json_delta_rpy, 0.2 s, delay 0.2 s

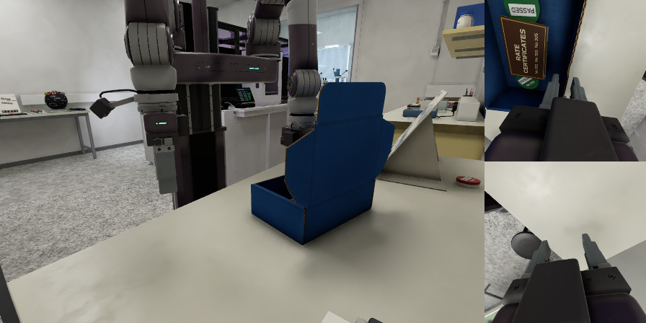R 380 -324 127, 0 0 -100, 97 -26 0, 64. L 400 19 68, 0 0 -100, -100 2 0, 26. Base. Camera 809 -464 283, -77 57 -28, 59 80 -2

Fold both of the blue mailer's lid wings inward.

{"right": {"position": {"x": 19.2, "y": 17.0, "z": 19.1}, "rotation": {"roll": -0.4, "pitch": -1.3, "yaw": 1.5}, "grip": 0.64}, "left": {"position": {"x": 1.4, "y": 5.9, "z": 35.1}, "rotation": {"roll": 0.1, "pitch": -0.2, "yaw": 0.0}, "grip": 0.35}}
